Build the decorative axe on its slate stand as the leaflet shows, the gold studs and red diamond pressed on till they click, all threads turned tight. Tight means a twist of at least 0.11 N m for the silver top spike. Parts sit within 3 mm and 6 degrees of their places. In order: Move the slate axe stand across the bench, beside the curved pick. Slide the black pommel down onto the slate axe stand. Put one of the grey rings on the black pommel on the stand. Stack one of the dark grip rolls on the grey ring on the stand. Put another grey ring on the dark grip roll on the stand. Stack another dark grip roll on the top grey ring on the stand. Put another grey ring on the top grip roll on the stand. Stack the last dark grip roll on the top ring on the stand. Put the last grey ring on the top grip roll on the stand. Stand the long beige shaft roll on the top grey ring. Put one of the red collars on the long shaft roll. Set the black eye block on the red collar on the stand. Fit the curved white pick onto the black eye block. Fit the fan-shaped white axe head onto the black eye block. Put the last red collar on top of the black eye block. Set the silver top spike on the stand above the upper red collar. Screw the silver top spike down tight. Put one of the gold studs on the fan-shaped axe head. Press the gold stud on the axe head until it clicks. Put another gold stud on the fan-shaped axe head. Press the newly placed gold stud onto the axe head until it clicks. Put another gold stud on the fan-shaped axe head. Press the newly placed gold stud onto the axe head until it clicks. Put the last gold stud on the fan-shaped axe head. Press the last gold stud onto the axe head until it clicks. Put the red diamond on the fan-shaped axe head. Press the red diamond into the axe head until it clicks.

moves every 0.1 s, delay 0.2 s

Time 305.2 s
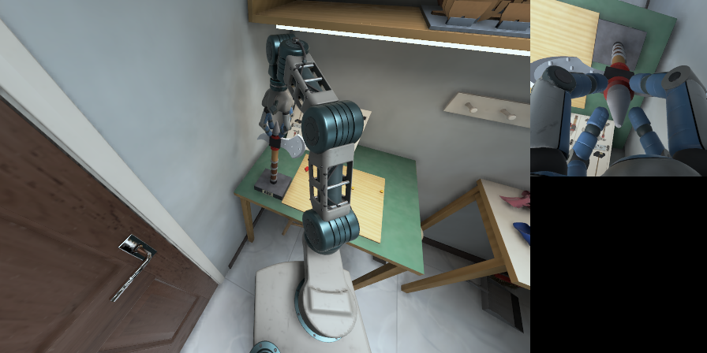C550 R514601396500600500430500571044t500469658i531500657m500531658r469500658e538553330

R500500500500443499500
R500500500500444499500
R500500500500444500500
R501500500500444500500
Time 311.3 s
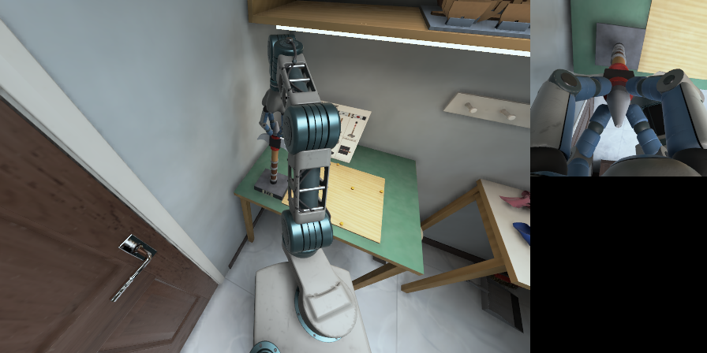C550 R514601396500600500543500410039t500471658i528500657m500529658r471500657e526552326

hold
R500500500500496500500
R500500500500478500500
R500500500500458500500
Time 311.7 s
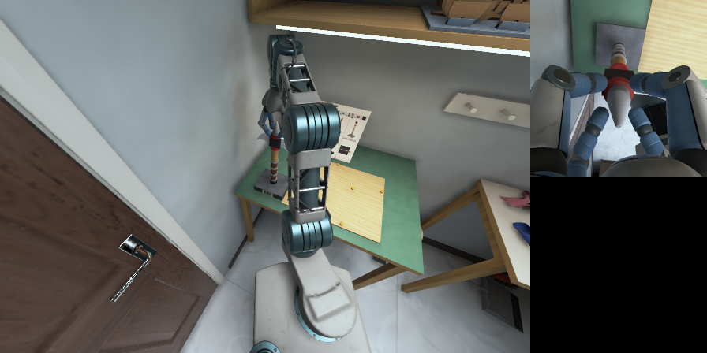C550 R514601396500600500545500411044t500469658i531500657m500531658r469500658e526552326

R501500500500447500500e511500502
R501500500500445500500
R501500500500445500500
R500499500500445500500
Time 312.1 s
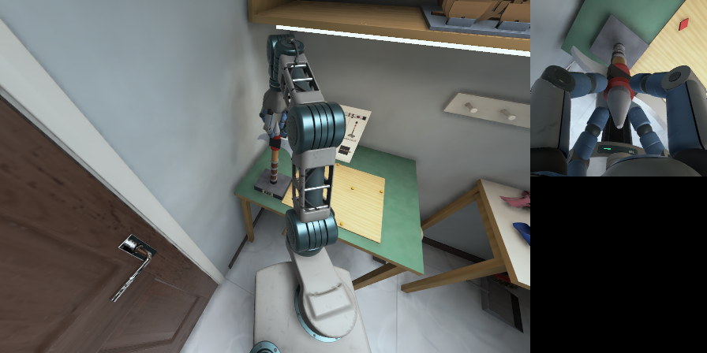C550 R515601396500600500592500460044t500469658i531500657m500531658r469500658e529552327

R499499500500445500500
R500500500500445500500
R500500500500445500500
R500500500500445500500
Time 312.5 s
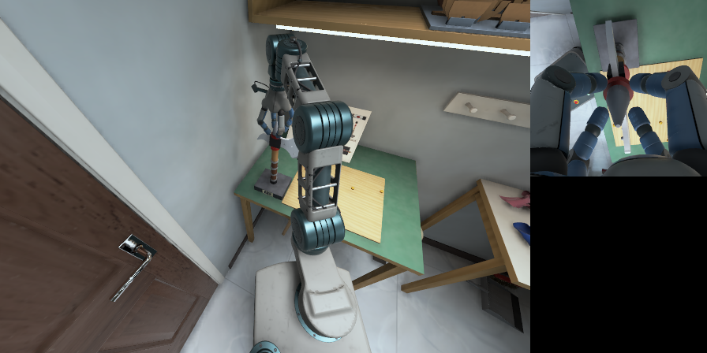C550 R514601396500600500592499538044t500469658i531500657m500531658r469500658e532552328

R501500500499446500500
R500500500499446500500
R500500500500445500500
R500500500500445500500
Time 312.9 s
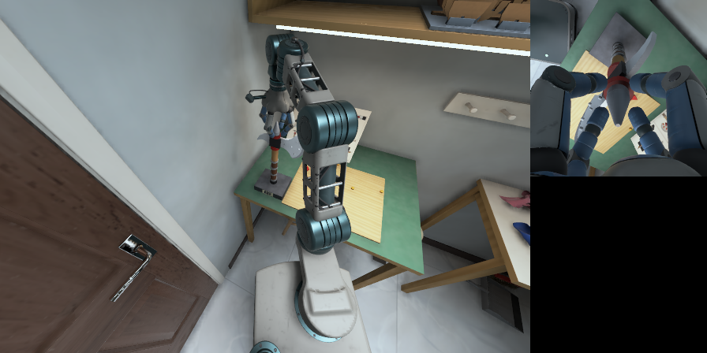C550 R514601396500600500538500593044t500469658i531500657m500531658r469500658e534552329

R501500500500445500500
R500500500499445500500
R500500500499445500500
R500500500500445500500e508503504
